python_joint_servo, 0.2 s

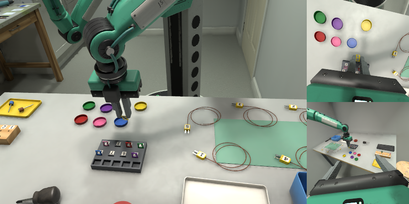R joints 41 14 -13 125 -112 89 -9, 533 -47 308, 35 86 -37, 93 -37 2, 110. L joints -57 131 32 91 120 -63 59, 589 414 75, -10 -7 -99, -61 79 0, 13. Torso joints 574. Camera 842 835 459, -52 -61 -60, -72 69 -8
right.servo_j([0.718, 0.242, -0.223, 2.187, -1.951, 1.547, -0.149])
right.gripper.move(0.110)
left.servo_j([-0.997, 2.282, 0.551, 1.594, 2.101, -1.099, 1.025])
left.gripper.move(0.013)
torso.move(0.574)

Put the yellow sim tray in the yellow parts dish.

left.servo_j([-1.040, 2.259, 0.585, 1.577, 2.220, -1.193, 0.957])
left.gripper.move(0.009)
